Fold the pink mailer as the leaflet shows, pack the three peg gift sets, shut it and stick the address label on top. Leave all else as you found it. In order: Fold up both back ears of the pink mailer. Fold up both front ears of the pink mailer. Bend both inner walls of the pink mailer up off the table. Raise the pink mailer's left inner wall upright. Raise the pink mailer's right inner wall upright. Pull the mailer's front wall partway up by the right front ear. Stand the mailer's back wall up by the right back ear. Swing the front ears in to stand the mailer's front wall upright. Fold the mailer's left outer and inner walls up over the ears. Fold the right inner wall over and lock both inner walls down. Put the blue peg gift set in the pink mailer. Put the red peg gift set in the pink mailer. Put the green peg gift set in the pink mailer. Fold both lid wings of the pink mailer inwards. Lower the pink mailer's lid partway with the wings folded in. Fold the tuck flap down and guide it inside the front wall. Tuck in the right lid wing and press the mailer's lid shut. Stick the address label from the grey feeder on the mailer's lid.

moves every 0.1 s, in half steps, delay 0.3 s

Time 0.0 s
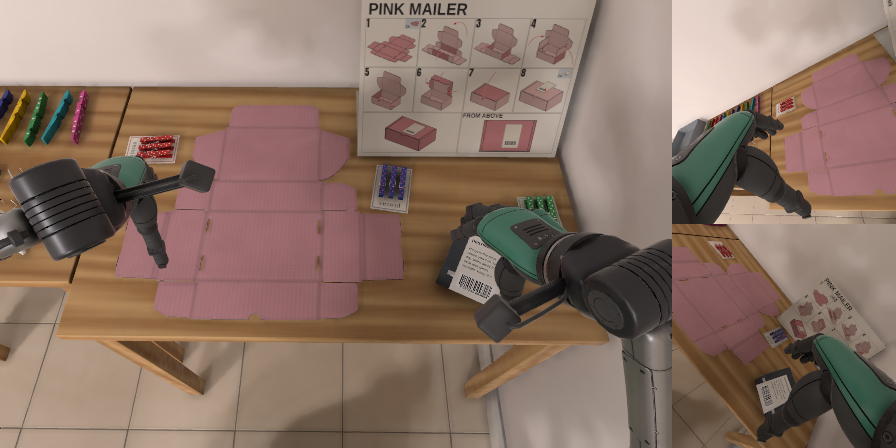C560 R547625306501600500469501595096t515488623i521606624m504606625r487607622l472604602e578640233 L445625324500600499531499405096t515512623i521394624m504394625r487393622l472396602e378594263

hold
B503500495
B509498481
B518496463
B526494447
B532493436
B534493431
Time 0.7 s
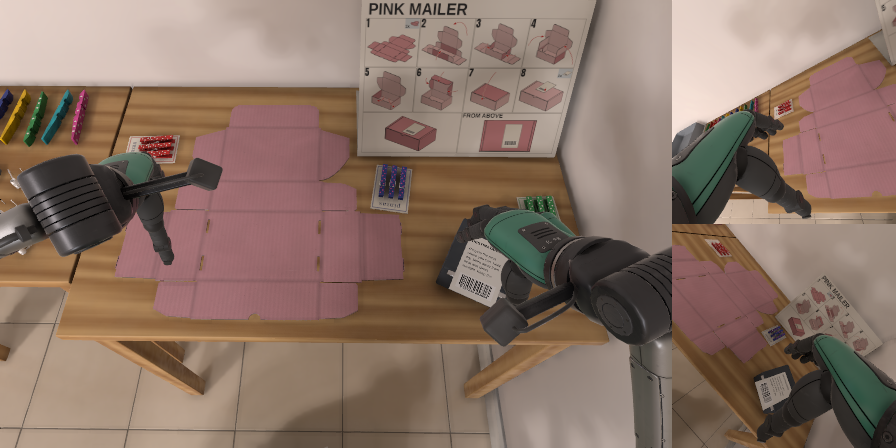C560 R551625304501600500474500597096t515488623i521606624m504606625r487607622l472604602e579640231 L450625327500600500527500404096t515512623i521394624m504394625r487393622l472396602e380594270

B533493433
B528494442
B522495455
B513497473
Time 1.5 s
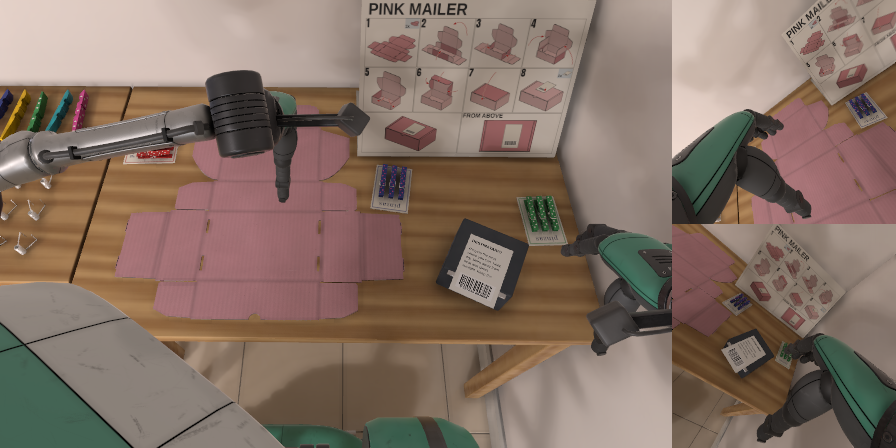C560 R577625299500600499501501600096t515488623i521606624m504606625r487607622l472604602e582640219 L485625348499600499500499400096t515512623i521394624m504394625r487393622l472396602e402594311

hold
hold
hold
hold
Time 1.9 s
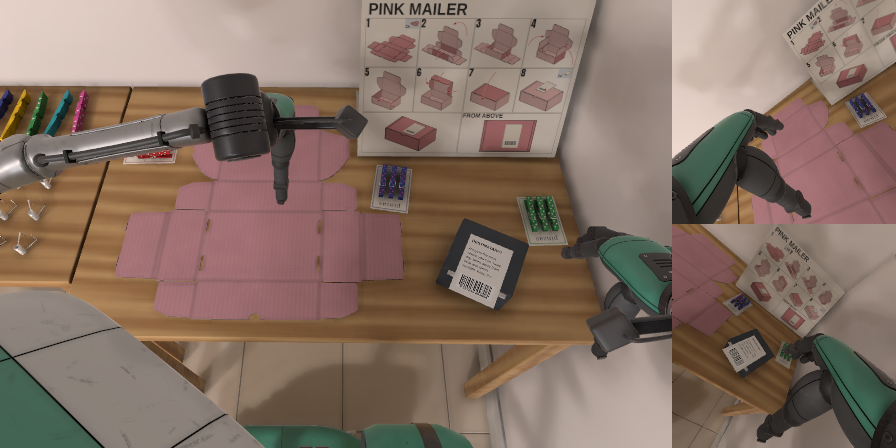C560 R576625298500600499501501600096t515488623i521606624m504606625r487607622l472604602e582640219 L485625348499600499500499400096t515512623i521394624m504394625r487393622l472396602e402594311

hold
Li499500500m500505500r500501500
Li497500500m500529496r500518501l500506503
Li496500500m501554477r501548490l503533506
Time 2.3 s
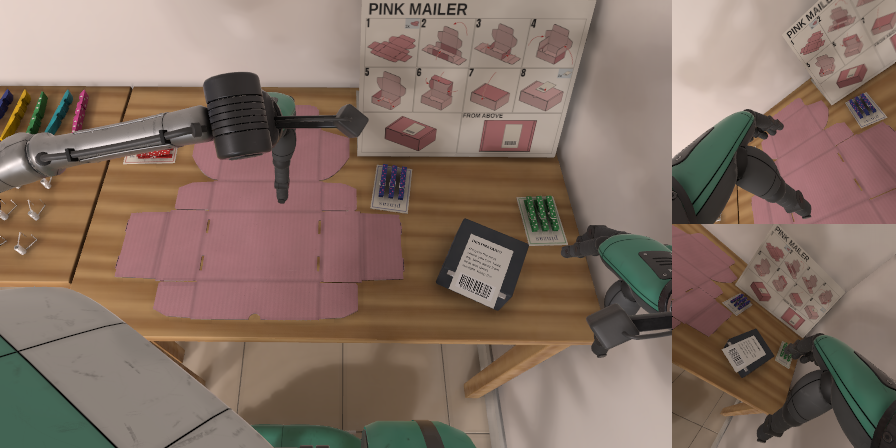C560 R576625298500600499501501600096t515488623i521606624m504606625r487607622l472604602e582640220 L485625348499600499500499400096t515512623i521394624m504394625r487393622l472396602e402594311

Li495500500m502554460r502563461l507560489
Lm502533455r502546449l507558461
Lm501512470r502520458l503532454
Lm500501488r501503482l501507468
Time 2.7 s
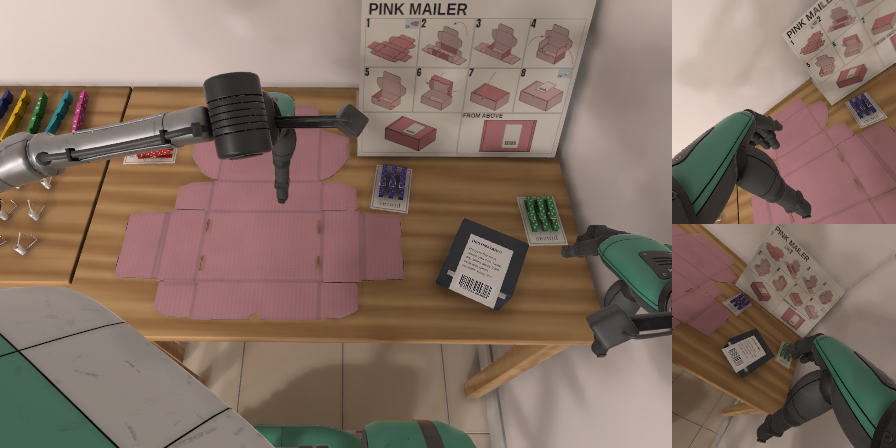C560 R576625298500600499501501600096t515488623i521606624m504606625r487607622l472604602e582640220 L485625348499600499500499400077t515512623i517395624m505445605r488440611l476429608e402594311

Lm500501496l501499490
Lr500500495l500500496
hold
Lr500499497l500500498
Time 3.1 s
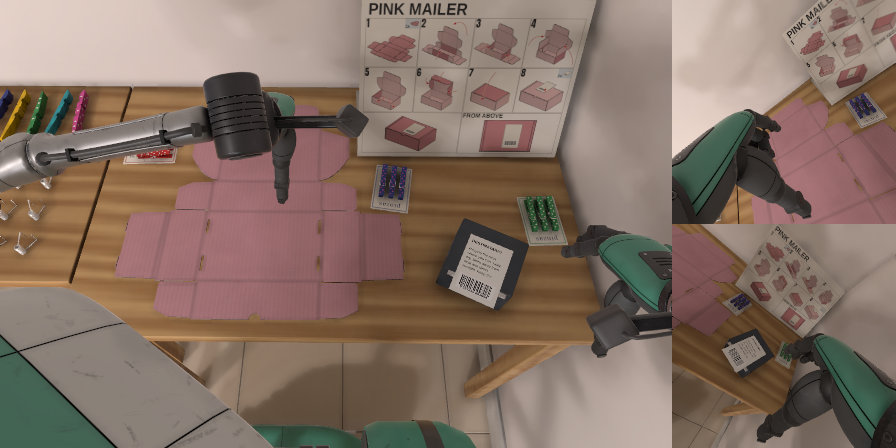C560 R576625298500600499501501600096t515488623i521606624m504606625r487607622l472604602e582640220 L485625348499600499500499400072t515512623i515395624m506456576r490460570l478461563e402594311

Lr500500499
Ri499500500m500493500r500499500
Ri497500500m500467494r500480501l501492504
Ri495500500m501444473r501448487l503463506
Ri495500500m502448456r502436457l507439486
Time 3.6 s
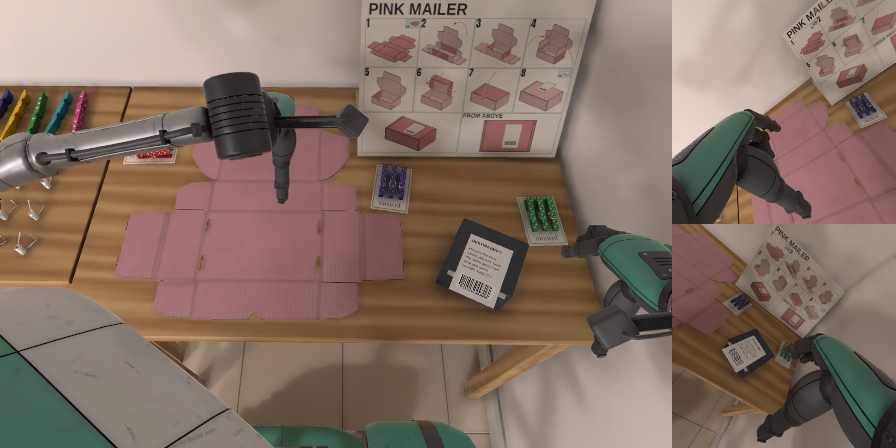C560 R576625298500600499501501600096t515488623i521606624m504606625r487607622l472604602e582640220 L485625348499600499500499400072t515512623i515395624m506457575r490460566l479461560e402594311

Rm502470459r502456447l507444457
Rm501491477r502484459l505472452
Rm501498492r501498485l501495470
Rm500499495r500500498l500501493
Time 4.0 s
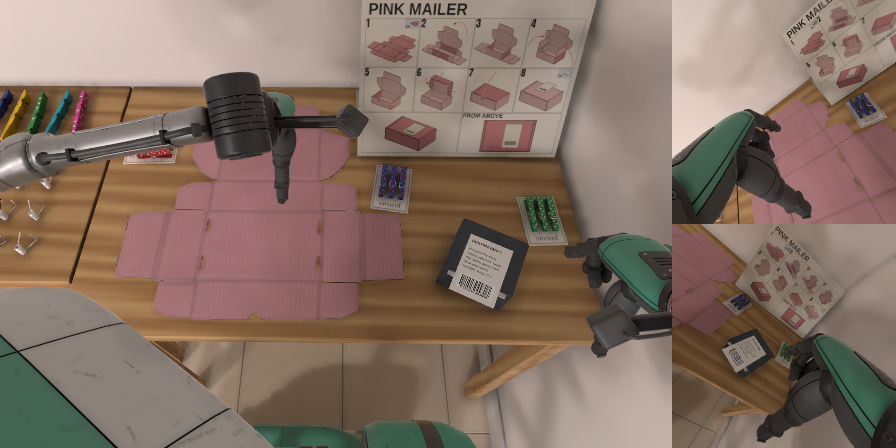C560 R576625298500600499501501600073t515488623i516605624m505548592r489546596l475553602e582640220 L485625348499600499500499400072t515512623i515395624m506457575r490460566l479461560e402594311

Rr500500498l500500498
Rm500500497r500501497
hold
Rr500500498l500500499
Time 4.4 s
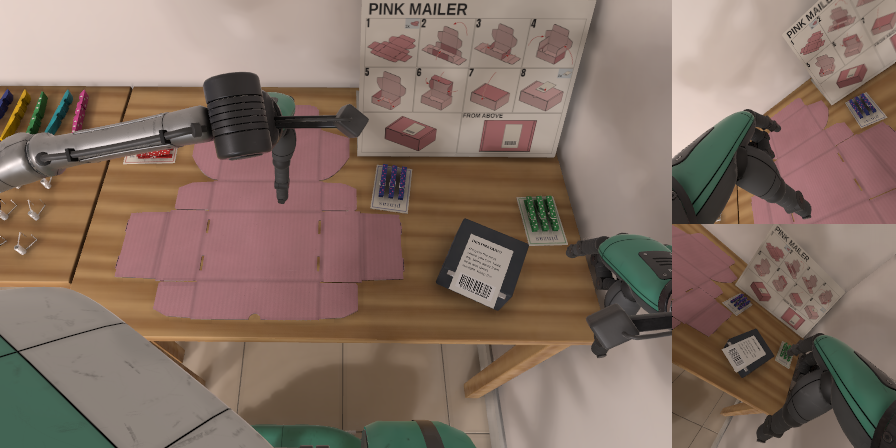C560 R576625298500600499501501600072t515488623i515605624m506544577r490539570l479539561e582640220 L485625348499600499500499400072t515512623i515395624m506457575r490460566l479461560e402594311

R494506508500496500500t500505502i500489502e501494493 L493506502500504500500t500495502i500511502
R479518522503486500500t500511502i500483500e503486481 L485516506503512500500t500489502i500517500
R461536543506474500500t500511501i500484497e502490486 L470532514506524500500t500489501i500516497
R441552563509462502500t500511500i500488490 L453548521507536498500t500489500i500512490
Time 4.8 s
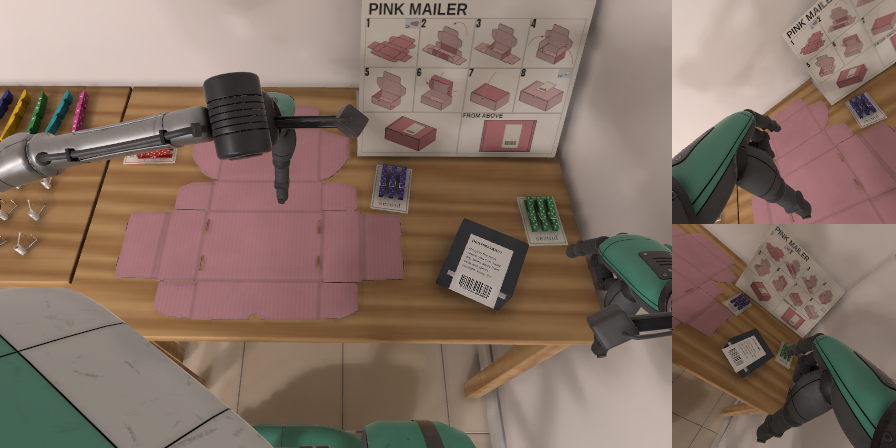C560 R576625299500600500500500600070t515488623i515603624m506544574r490540566l479539560e582639219 L484626348499600499499499400070t515512623i515397624m506457575r490460566l479461560e401594311

R431562578510452503500t500509496i501489484e503506521 L441560526510544498500t500491496i501511484
R426568584512450502500t500510490i500496492 L434570528510550498500t500490490i500504492
R426568584512450502500t500513483i500497492 L434572528510552498500t500487483i500503493
R425568583513448503500t501510493i500499501 L433572530510552498500t501490493i500501501m500500499l500500499
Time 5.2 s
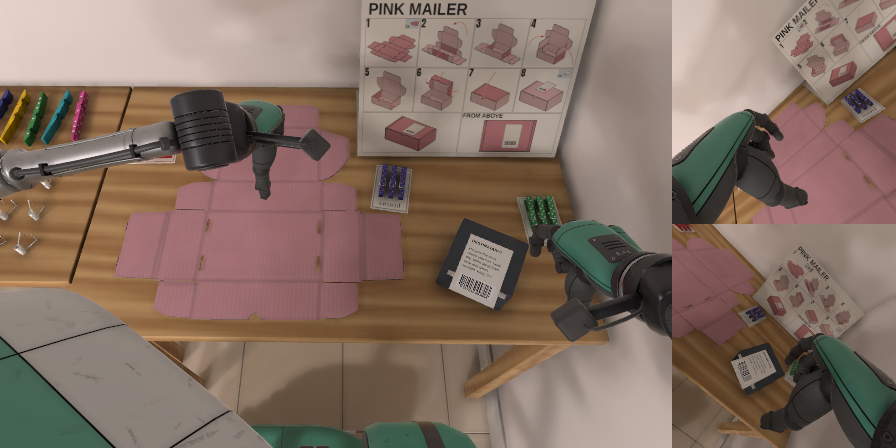C560 R565635310499600504476496597045t515503624i515582616m506544574r490540566l478539560e583638219 L476634352500600504477504403045t515497624i515418616m506457575r490460566l479461560e387601308

R425568583513448503500t500509501i502490494m500500497r500501498l500501498 L431572528513552498500t500491501i502510494m500500497r500499498l500499498
R423570584513448503500t499499500i500499498m500500499r500501500l501500500 L431572528513552498500t499501499i500501497m500499500r500499500l500499500e435526447
R430564580513454503500t499500498i499500500 L438566526510548498500t499500497i499500500r499500500e450514457
R444552566510462503500t500498492i499505500m500500502r500500501 L448554524507540498500t500502493i499495500m500500502r500500501
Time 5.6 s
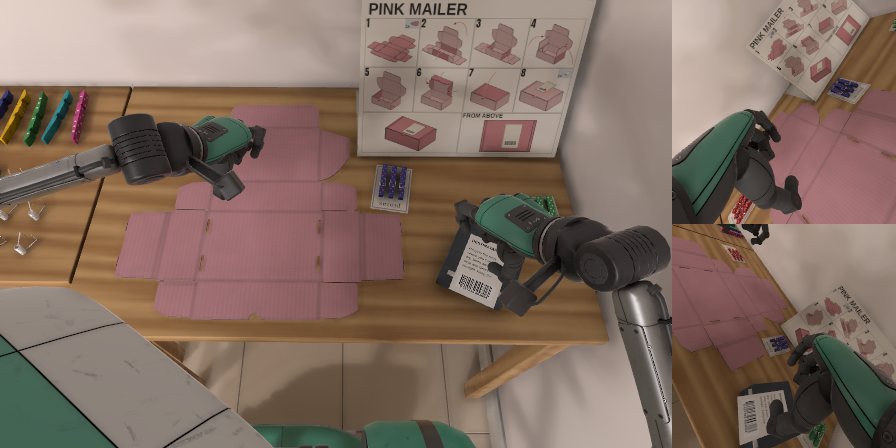C560 R552648325496600509447490584031t516515612i516579610m506544574r490540566l478539560e586635225 L465647357504599509447510416031t516485612i516421611m506457574r490460566l479461560e373608300

R458544553509470502500e499494570 L456546521507534498500
R459540554510470501500e469564568 L459542520508532499500t500500497l501501500
R443550567512462502500e438608586 L449554523508540499500
R431562581513452503500e419600605 L437568528510548501500t500500499
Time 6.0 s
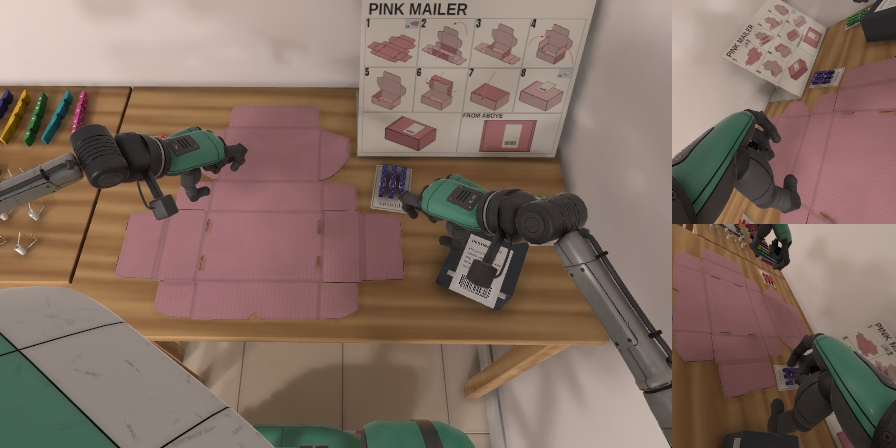C560 R539662341491599513423485562030t516516608i516578608m506544574r490541566l479539560e592623244 L452661363509599514422516439030t516484609i516422608m506456575r490459566l478460560e361613291

R425566589512448502500e410574612 L429572534511552499500
R426568587513450500500 L433572532511552499500
R428566585513450500500 L436570529511550499500
R433562579512454502500 L444562526510548498500
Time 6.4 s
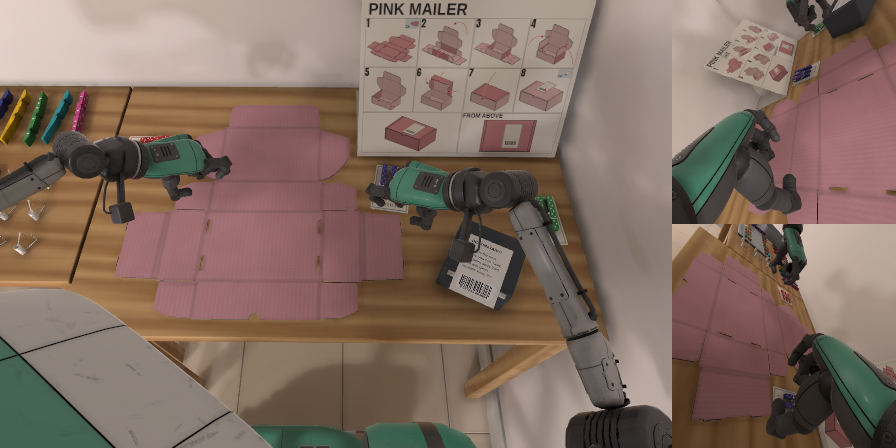C560 R526674356485598516409480535031t516515607i516579607m506544575r490541566l479539560e577643264 L440674368514598516408519467030t516484607i516421607m506456575r490459566l479461560e361619288

R444550563510462501500 L458548519508538499500
R463538544507474501500 L471532512506526500500
R483518523506488500500 L484516507
hold
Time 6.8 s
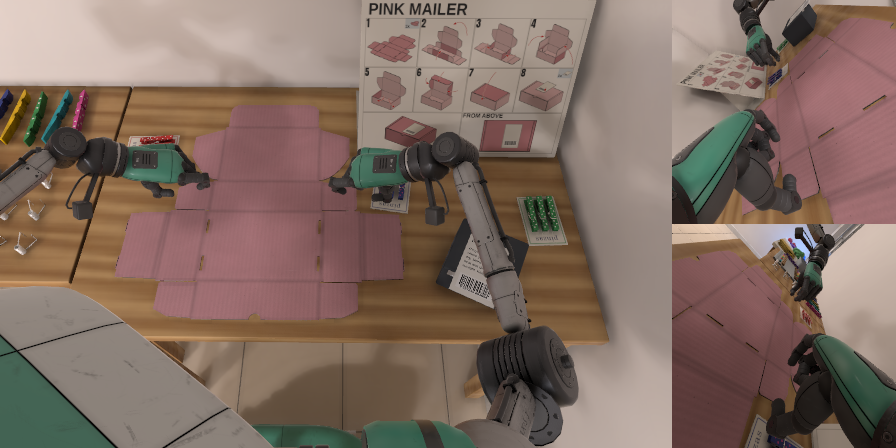C560 R513686370479596516403478506031t516515607i516579607m506544575r490541566l479539560e562646281 L430685373522596516403522496030t516484607i516421607m506456575r490459566l479461560e367626290

R503498500 L500498500502500501500
hold
R500500500500500500500
hold
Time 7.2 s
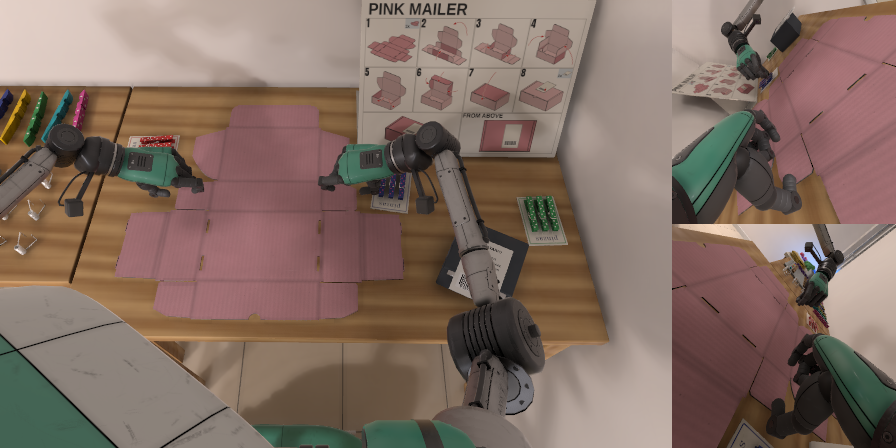C560 R509689374478596517403478497031t516515607i516579607m506544575r490541566l479539560e553644289 L427689374523596516403523504030t516484607i516421607m506456575r490459566l479461560e371628293

hold
hold
R500504500 L500504497
R495528496500502500500 L497528500500502500500
R492548494 L497550503
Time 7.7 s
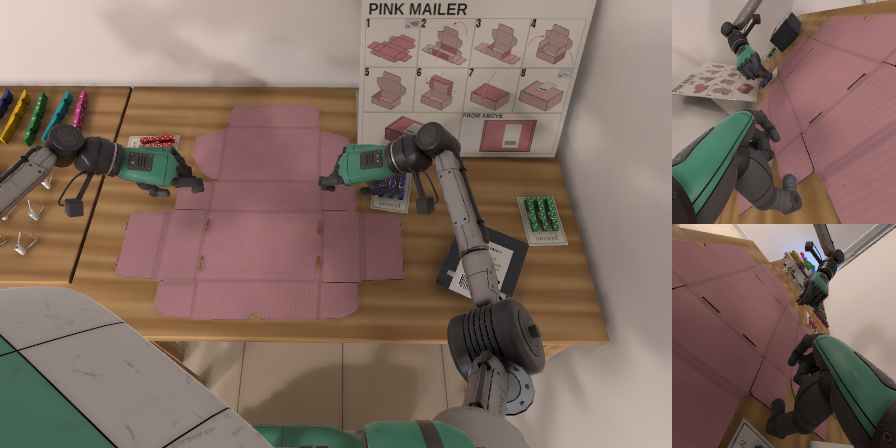C560 R509689374478596517403478497031t516515607i516579607m506544575r490541566l479539560e553644289 L427688374523596517403522505030t516484607i516421607m506456575r490459566l479461560e371628293

R492552494500502500500 L502554501
R491536498 L507538501
R482520500 L520528498
R470516501 L530524499
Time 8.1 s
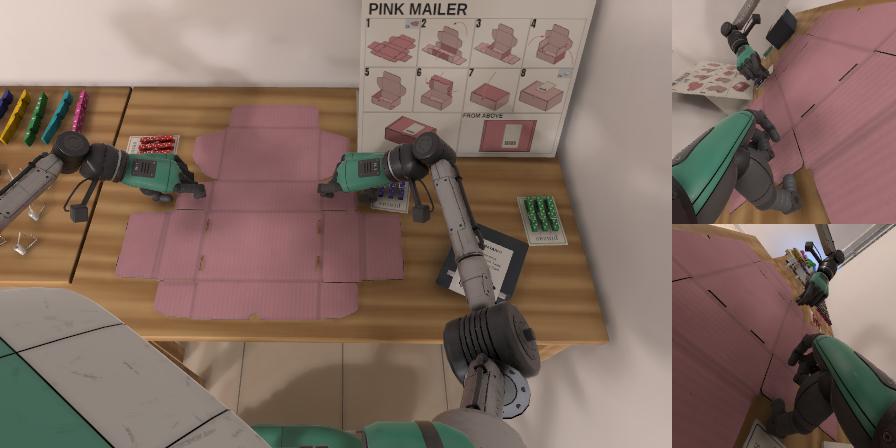C560 R509696374478596517402478497031t516515607i516579607m506544575r490541566l479539560e552645289 L427695374523596516403523505030t516484607i516421607m506456575r490459566l479461560e374631294

R476508503 L527516499t501501501
R480500502t502502500 L521508500
R483494501t502504499 L520502498t501497500
R483486501t501505499 L520494498t501496499
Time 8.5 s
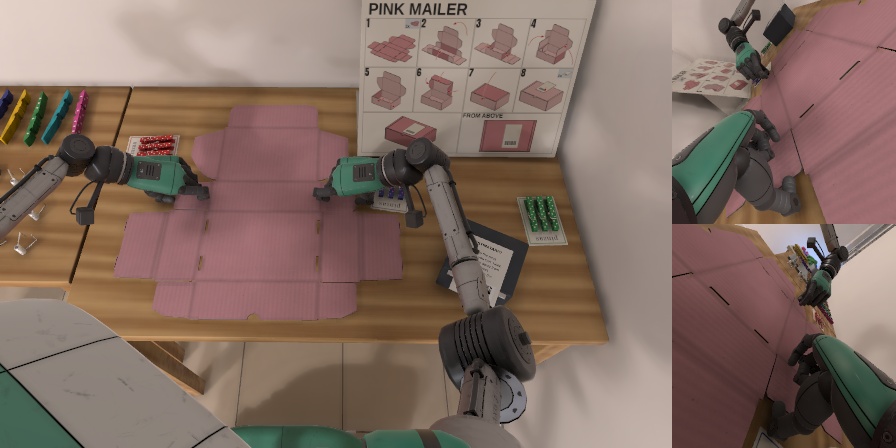C560 R507697373480596518402480498034t515512608i516579607m506544575r490541566l479539560e550646288 L429695374520596518402520505033t515487608i516421607m506456575r490459566l479461560e375631294

R480476499t500506498 L523484498
R476466498t499508497 L528472498t500494498e500488506
R469460497t498509496 L537460497t499492497e498482506
R459460496t498510495 L545456496t497490496
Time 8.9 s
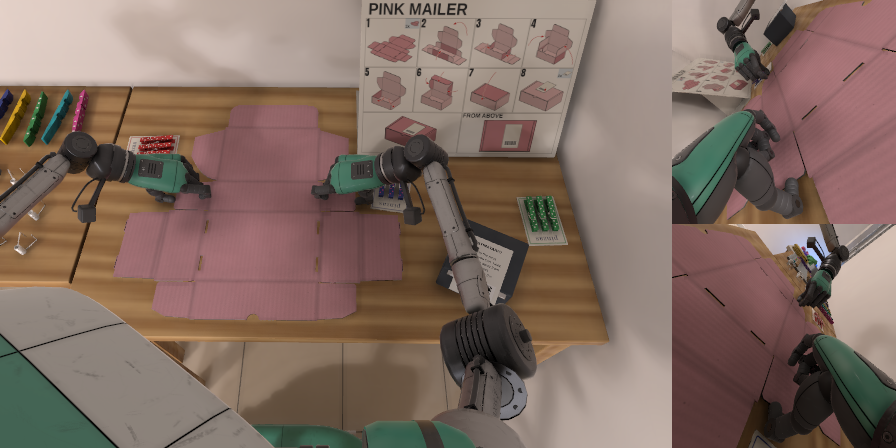C560 R506695374480596518402479498035t518511609i516579607m506544575r490541566l479539560e551646288 L429694375521596517402520505035t517489609i516421607m506456575r490459566l479461560e374631294

R446464496t497511495 L559460495t497488495
R433474498t498511495 L573468494t497487494
R426492500 L585486496t498486494
R434512504 L582512499
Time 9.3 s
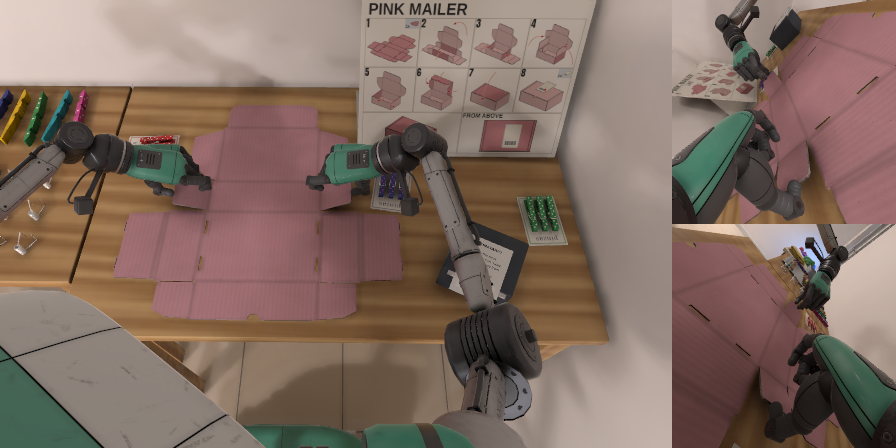C560 R502684374480596519402480499031t515515607i516579607m506544575r490541566l479539560e552644289 L432684375520596518402520504037t517491609i516421607m506456575r490459566l479461560e373627294

R442524503 L568534500
R451534503t503495502 L554542498t502506502
R455530501t502495502 L544530498t501505501
R466528497t502494502 L531528497t501506502
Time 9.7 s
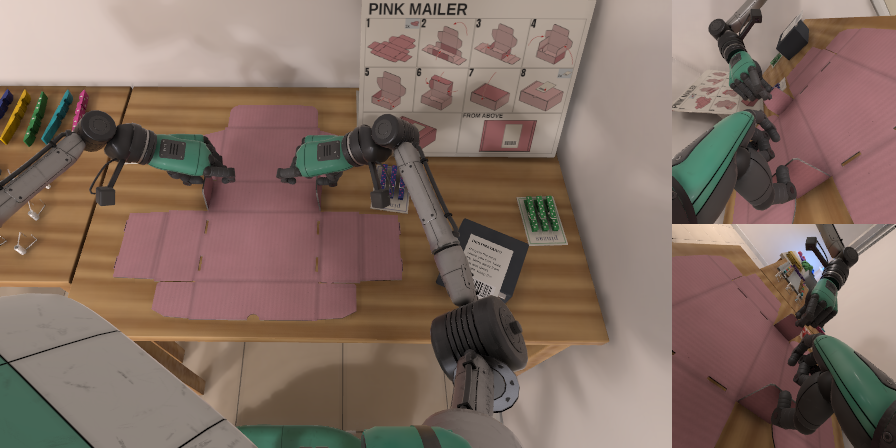C560 R490682374479596518402479498021t514526603i516579607m506544575r490541566l479539560e548645291 L445681374521596517402521506021t514475603i516421607m506456575r490459566l479461560e375626297

R476534498t501493502 L523532498t501506501e522510505
R486538501t501494501 L516536500t501506501e519510506
R496538502t501495501 L504538498t501505501
R503536500t500496500 L497536497
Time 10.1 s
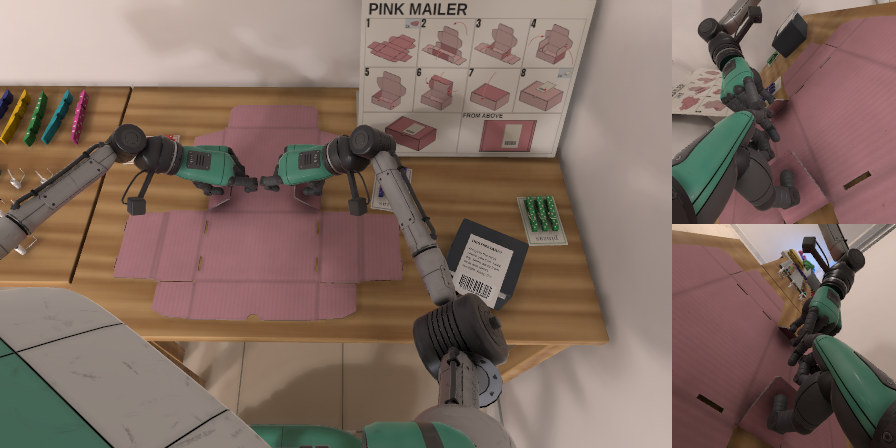C560 R482690374478596518402478498028t517518606i516578607m506544575r490541566l479539560e542647291 L454689374522596517403522505026t516481606i516422607m506456575r490459566l479461560e382630299

R504522498t500497500 L497522497t501504500
R504512495498500499500i500502500 L497518495499502502500i500497500
R506498484496500499500t501498500e523504491 L493504484
R511482465493500499500 L489488464493500499500t503506501
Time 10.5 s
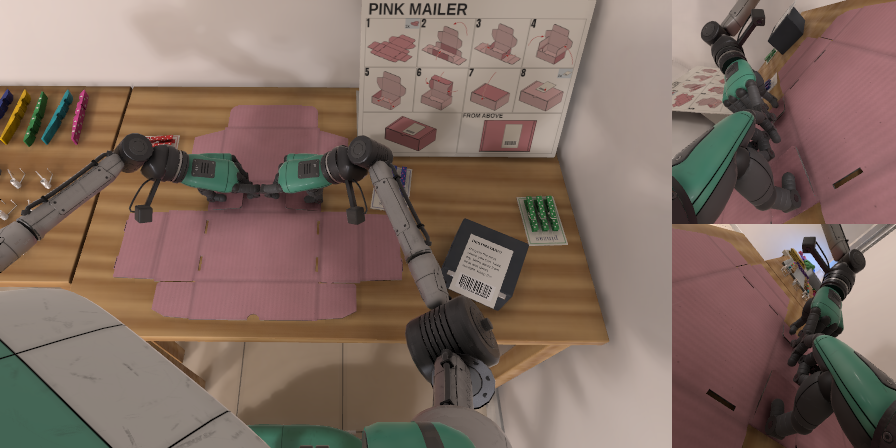C560 R482695374477596518403477497031t516515607i516578607m506544575r490541566l479539560e540648291 L454693374523596517403523505027t515482606i516423607m506456575r490459566l479461560e384632299

R516462438491500498500i500500501 L482468438490500499500
R523448417490500499500i500499500 L475450418490500499500
R536460399489500501500t500501499 L461458401488500498500i500501500e413472448
R546480393486500501500 L451478393486500498500t499498499e414474438
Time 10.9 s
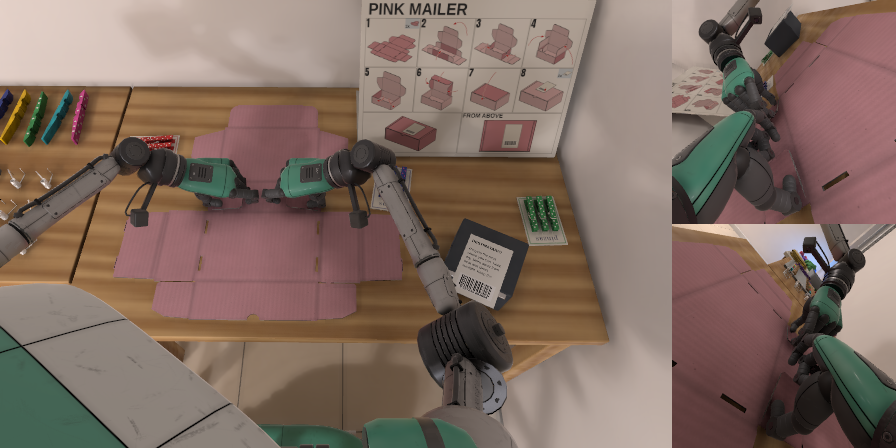C560 R483693369478596515403478498033t516514608i516580607m506544575r490541566l479539560e544649289 L452692369522596514403522505032t516486607i516421607m506456575r490459566l479461560e380632297

R556500390486500501500t499502500 L441498390486500498500e419478429
R562510393487500500500 L435508395487500500500e427480422
R570518399489500501500 L427516401490500499500e435478422
R570524408490498499500 L426522411492502501500
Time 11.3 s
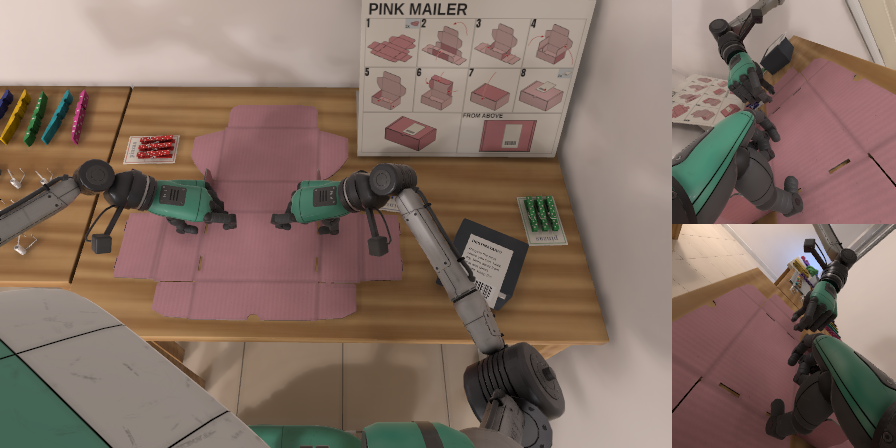C560 R490686349478597508403477500031t516515607i516579607m506544575r490541566l479539560e559652277 L444685349523597507403522503032t517486607i516421607m506456575r490459566l479461560e363627287

R559524430 L438524431
R543518455 L455518454494500500500
R524510478497500500500 L475510476
hold
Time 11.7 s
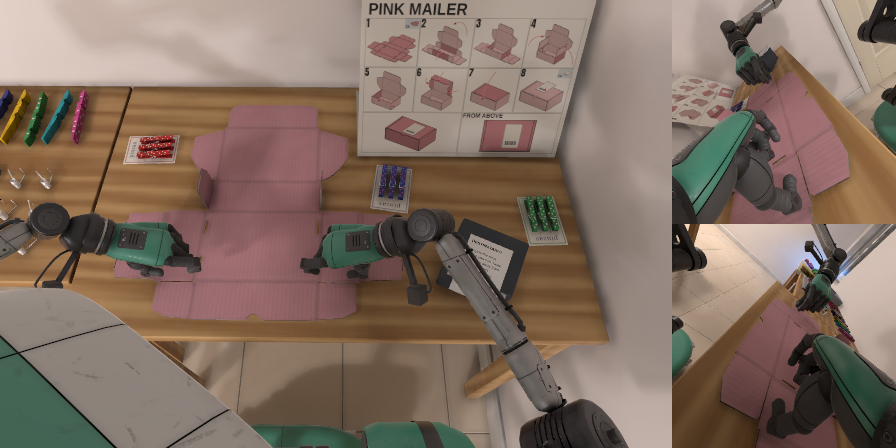C560 R504690329478597502403478501031t515516608i516579607m506544575r490541566l479539560e573650259 L430689330522597501403522502031t516485607i516422608m506456575r490459566l479461560e350623271

hold
R500502500
hold
hold
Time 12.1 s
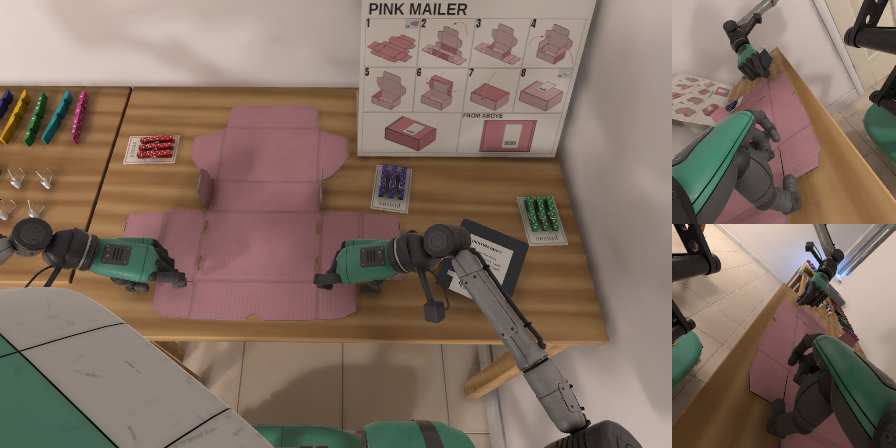C560 R508691325477597501403477502031t515516608i516579607m506544575r490541566l479539560e577647253 L426691326523597500403523501031t516485607i516422608m506456575r490459566l479461560e347621266

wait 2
R497510500 L498510499
R496524499 L498526496
R493536499 L501538496
R493536499 L504538498
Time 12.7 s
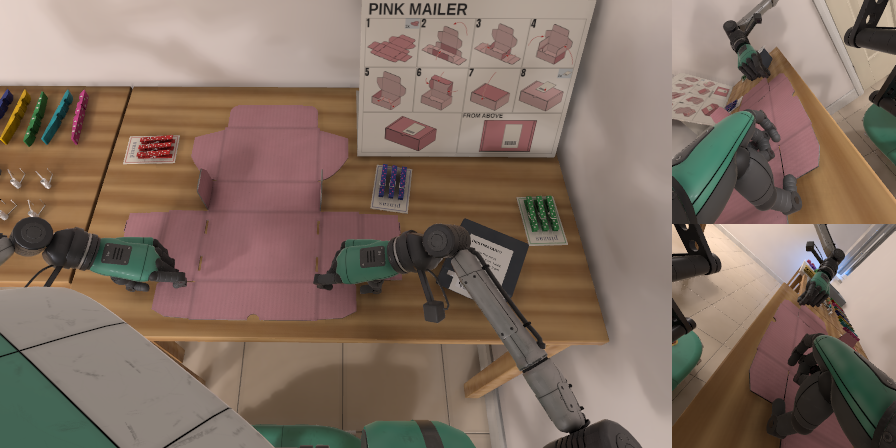C560 R508692325478597501403478502031t515516608i516579607m506544575r490541566l479539560e577648253 L426691326523597500403523502031t516485607i516422608m506456575r490459566l479461560e347621266

R486526501 L511528499
R474522499 L525528498
R472514502t501499500 L530520499
R479506500t502500500 L523512498
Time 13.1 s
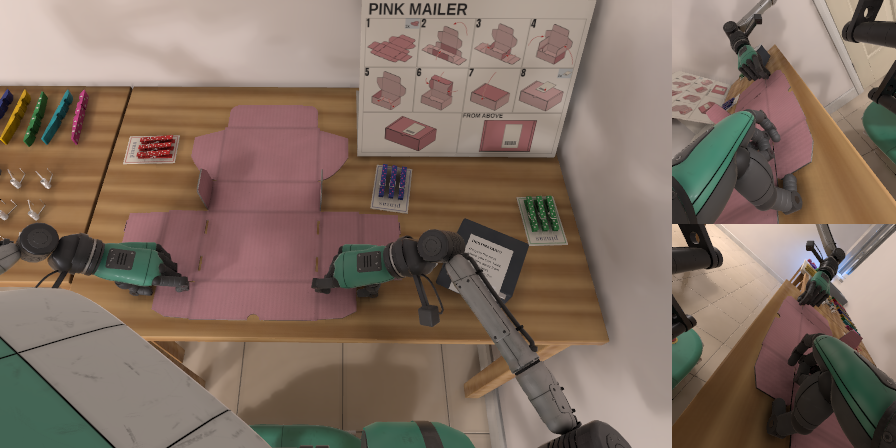C560 R507696325478597501403478502030t515516607i516579607m506544575r490541566l479539560e576649253 L426695325522597500403522501030t516484607i516422608m506456575r490459566l479461560e347622266

R483498499 L518504497
R484492497t501504499 L518498497t500496499
R483482499 L519488496t499495499
R481474497t500507498 L522478495t499493498
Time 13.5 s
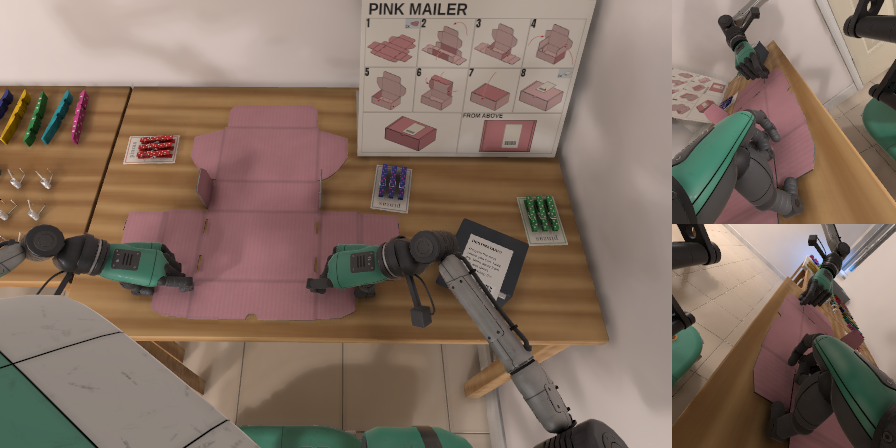C560 R505696325480598501402480502034t516512608i516579607m506544575r490541566l479539560e575650254 L428695325519598501402519501034t516488608i516422608m506456575r490459566l479461560e348623267

R476464498t498509496 L529466496t498492497
R467460496 L537460497t498490496
R454460495t497512494 L549458495t497488495e507492516
R441466495t497513494 L562462495t497485493e511496525
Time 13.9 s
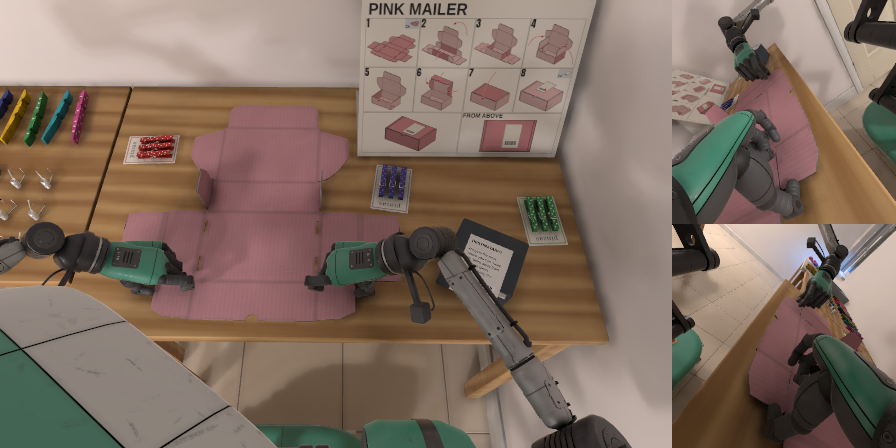C560 R504693325479598501402479502037t518509610i516579607m506544575r490541566l479539560e575650254 L428693325521598500402521501036t517491610i516422608m506456575r490459566l479461560e348622267

R430480496t497513494 L576472494t496484492
R424500496t497510495 L583494495t496483493
R434520504 L578524498
R444530505t502497501 L564536502t500502500
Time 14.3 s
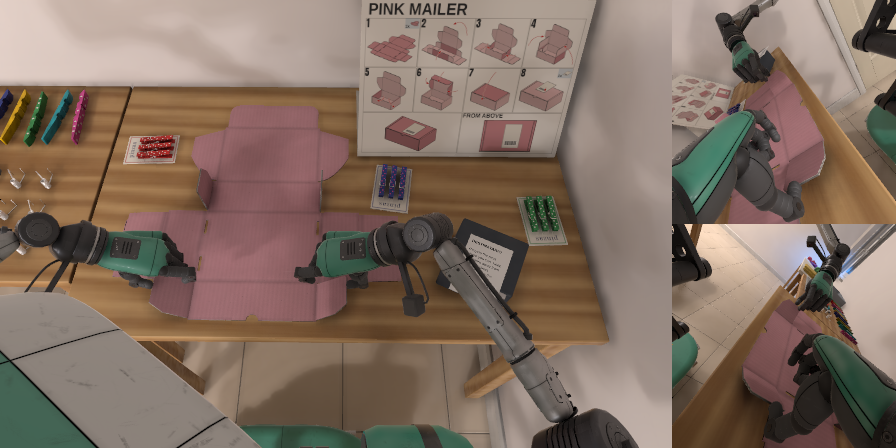C560 R497681325480598502402480502028t515518606i516579607m506544575r490541566l479539560e574649259 L434681325520598501402520500034t517488608i516422608m506456575r490459566l479461560e348619269

R452530501t502495502 L550532500t501505502
R463528497t502495502 L536528494t501506502
R473532498t502494502 L525532495t501507502
R480536502t501493502 L520536498t501506502
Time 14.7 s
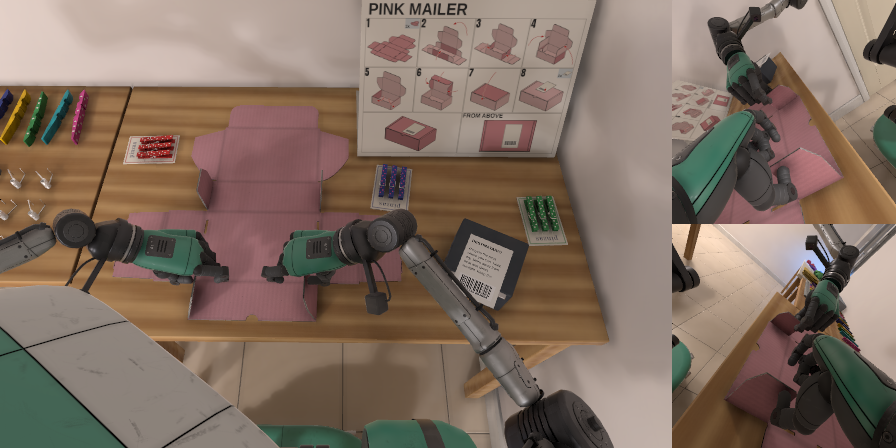C560 R486685325478598500402478502021t514525603i516579607m506544575r490541566l479539560e569653262 L447684325521598499402521501020t514474602i516422608m506456575r490459566l479461560e352623275

R490538502t501493502 L509538502t501506501
R502536501t500494501 L500538500t501505501
R504528498t500495500 L494528498t501504501i500497500
R504516498t500497500i500502500 Lt500504501i499496500
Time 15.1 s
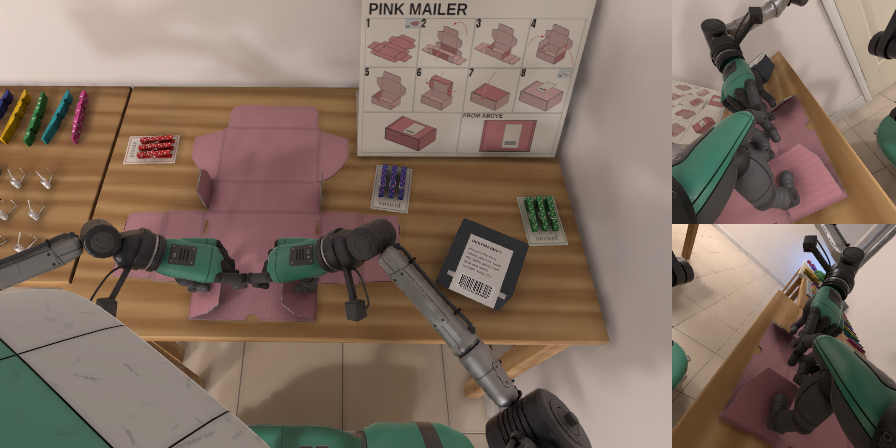C560 R480691325478597501403478502026t516519606i516577607m506544575r490541566l479539560e565656263 L453690325522598500402522501026t515481606i516423608m506456575r490459566l479461560e356627278

R507508514 L494512513t501506501e505500507
R511496536i500501500 L490502536t502507501e510498513
R519480564 L483486564t501508501i500498500e514496520
R525462584t500497500 L476468584t499507500i500501500e519496527
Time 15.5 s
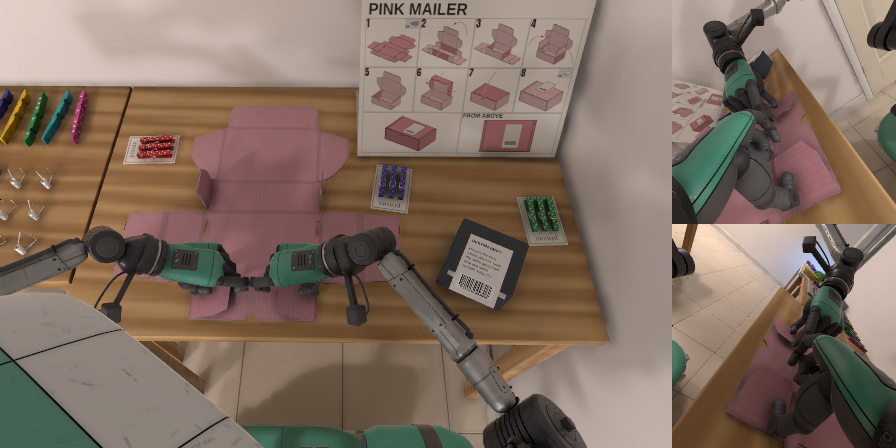C560 R480695325477597501403477501030t515516607i516579607m506544575r490541566l479539560e564657262 L452693325522598501402522502026t514481606i516422608m506456575r490459566l479461560e357628278

R550462584i500499500 L453462586e513492522
R582474570t500501499 L420472573t499499499e500490506
R611490552t500503499 L390488559t500497499e488490492
R624498542 L375498546t500496499e485490487
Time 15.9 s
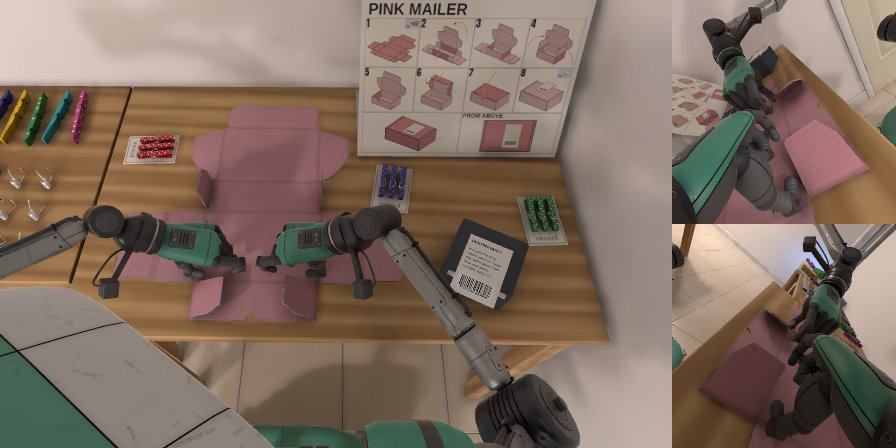C560 R484692336478597501403478502033t516513608i516579607m506544575r490541566l479539560e562655268 L449691335522598499402522501034t516488608i516420608m506456575r490459566l479461560e359628282

R629508528 L371508532e485492484
R630512516 L370514521e484492481
R614516505 L386516508
R588514501 L412514502
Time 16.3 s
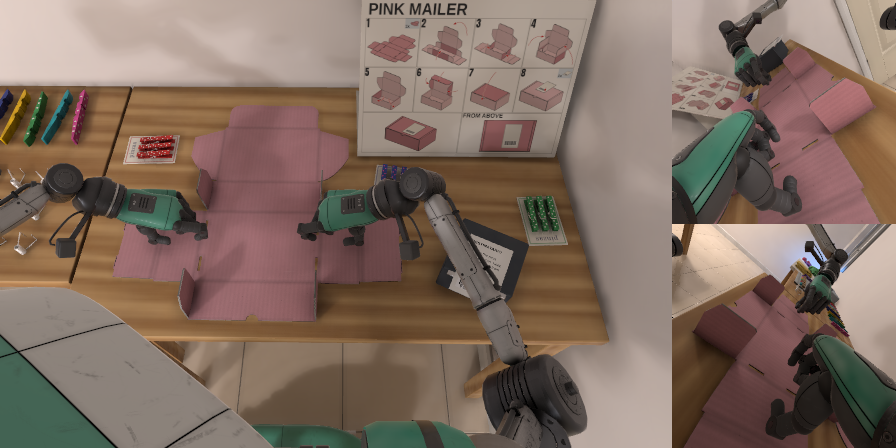C560 R504688348477597500403477502031t516515607i516578607m506544575r490541566l479539560e565650273 L430687348523597499403523502031t516485607i516422608m506456575r490459566l479461560e358626281

R552508500 L448508500
hold
R503500500
L500500500
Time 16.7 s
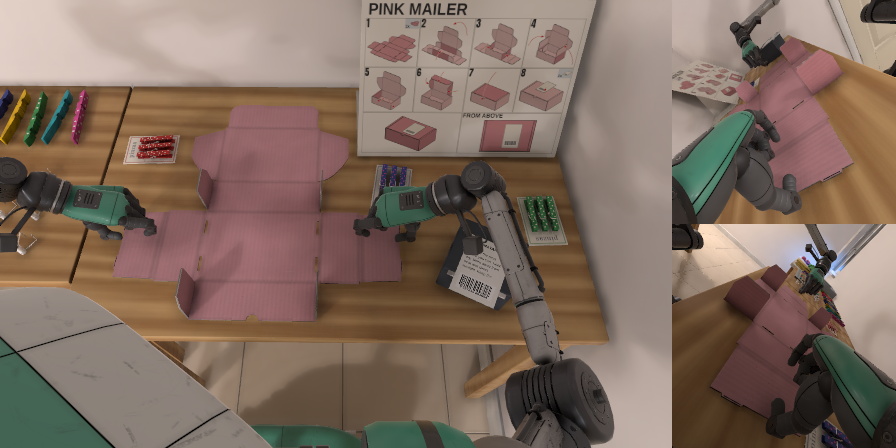C560 R527691350477597501403477502030t516515607i516578607m506544575r490541566l479539560e570646271 L407690351523597500403523502030t516484607i516422608m506456575r490459566l479461560e355625278

hold
hold
hold
hold
R500512497 L501510498
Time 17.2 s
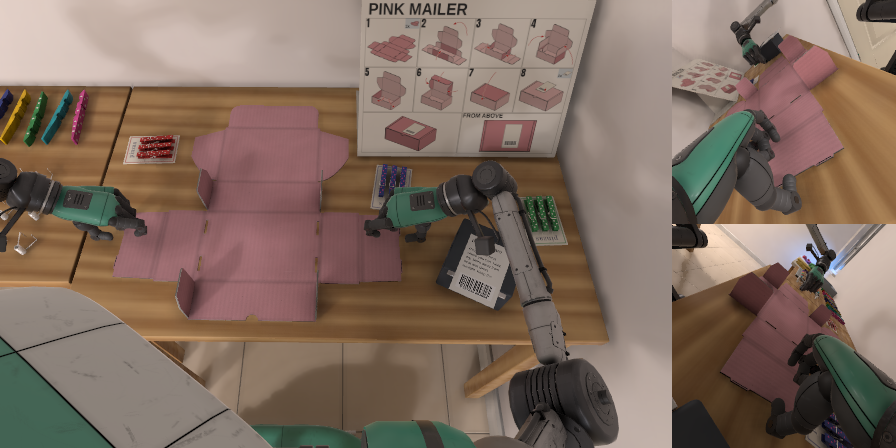C560 R530691350478597500403478502030t516515607i516578607m506544575r490541566l479539560e570646271 L404690351523597500403523502030t516484607i516422608m506456575r490459566l479461560e355625278

R497528495 L503528497500502500500
R494540495 L503540497
R493538496 L504538498
R486526498 L514528499
R470522501 L530528499
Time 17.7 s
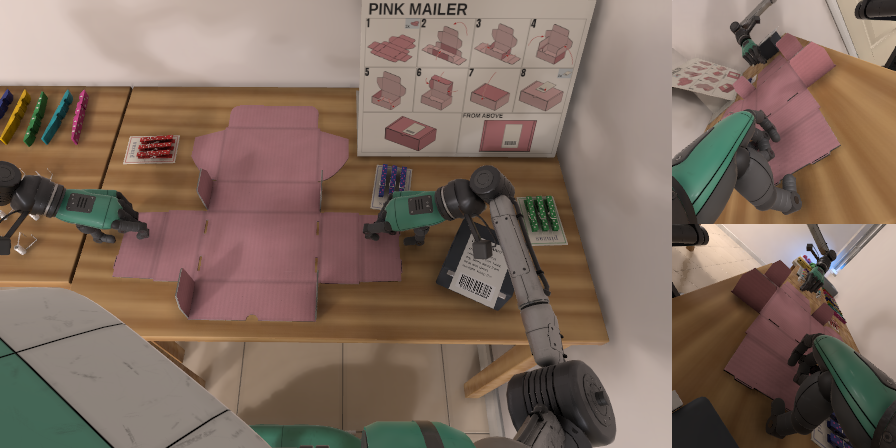C560 R529696349478597500403478502030t516515607i516578607m506544575r490541566l479539560e569647271 L404695351523597499403523502030t516484607i516422608m506456575r490459566l479461560e356627278

R466514503t500499500 L534520500t500502501
R477502502497500503500 L524508499
R482494500 L520500498
R482484500t500504499 L518490497t500497499e497494503
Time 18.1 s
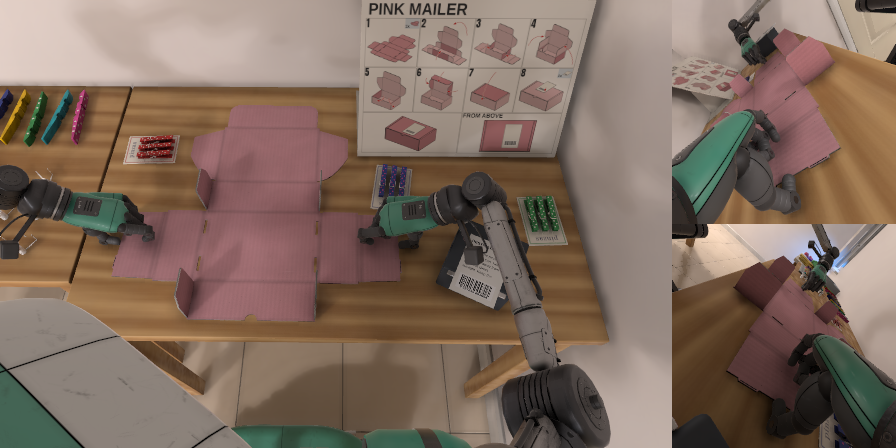C560 R527696349479598502402479502032t516514607i516578607m506544575r490541566l479539560e568647271 L406695351521598501402521502031t516485607i516422608m506457575r490459566l479461560e357627279

R480472499 L521478497t499495499
R476460498t499507497 L527464496t499493498
R469456497t499509496 L537456497t498491497
R457456498t498511495e501492508 L547456498t498489496
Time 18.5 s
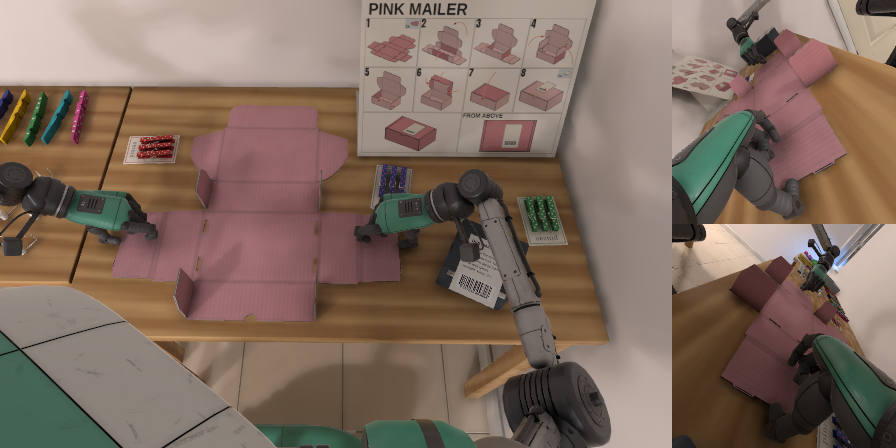C560 R525694349479598501402479503036t517510609i516578607m506544575r490541566l479539560e569648270 L407693351521598499402521502036t517491609i516422608m506457575r490459566l479461560e355626278

R447466497t498512495 L557464498t498487495
R439480498t498512495 L565476497t497486494
R440504499 L568498497t497485493
R453526502 L562524498t498489495
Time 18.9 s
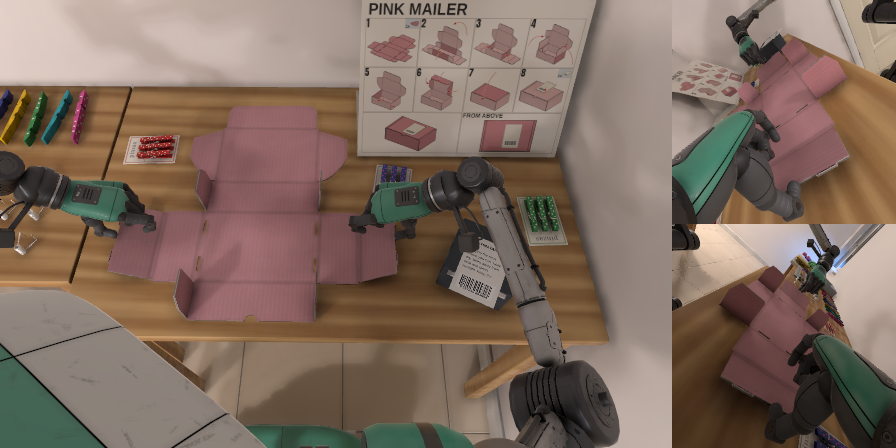C560 R522685349480598502402480503034t517512608i516578607m506544575r490541566l479539560e570646271 L410685351520598500402520501038t517492610i516422608m506457575r490459566l479461560e354623278

R483524504 L523540501t499497498
R514506502t503494502 L466538503
R520478501t503489504 L434528507t501505502
R501452498t502488504 L431532504t501505502
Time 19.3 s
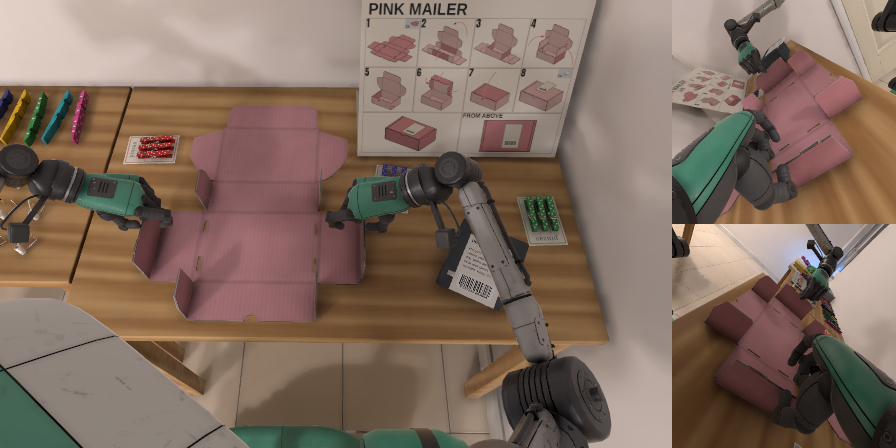C560 R513681349478598502402478502017t514528601i516578607m506544575r490541566l479539560e568646273 L420680350521598501402521502017t514471601i516422608m506456575r490459566l479461560e355622279

R487448497t501491503 L452534498t501508503e501502498
R491470498t500495502 L477518499t501507503
Rt499498501
R503500500
